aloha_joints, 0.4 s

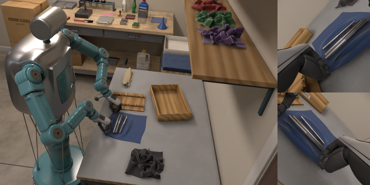R joints 39 35 -79 116 4 -79 77, 388 -98 830, 1 0 -100, 100 7 1, 1, tips 16 39 123, 21 54 124, 4 55 124. L joints 51 35 -92 110 8 -73 87, 412 105 816, 1 0 -100, -100 6 -1, 0, tips 13 -34 125, 17 -48 124, 4 -50 125. Torso joints 365. Base. Camera 673 -1177 1960, -7 80 -59, 99 13 6
[0.897, 0.609, -1.604, 1.926, 0.141, -1.275, 1.514, 0.00, 0.013, -0.034, 0.125, 0.017, -0.048, 0.124, 0.004, -0.050, 0.125, 0.688, 0.607, -1.385, 2.031, 0.061, -1.376, 1.352, 0.01, 0.016, 0.039, 0.123, 0.021, 0.054, 0.124, 0.004, 0.055, 0.124, 0.365, 0.000, 0.000, 0.000]

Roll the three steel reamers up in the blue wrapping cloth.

[0.900, 0.618, -1.599, 1.951, 0.144, -1.293, 1.510, 0.00, 0.017, -0.054, 0.118, 0.019, -0.036, 0.119, 0.004, -0.045, 0.122, 0.696, 0.607, -1.378, 2.035, 0.073, -1.382, 1.345, 0.00, 0.017, 0.049, 0.119, 0.020, 0.046, 0.121, 0.004, 0.052, 0.123, 0.365, 0.000, 0.000, 0.000]
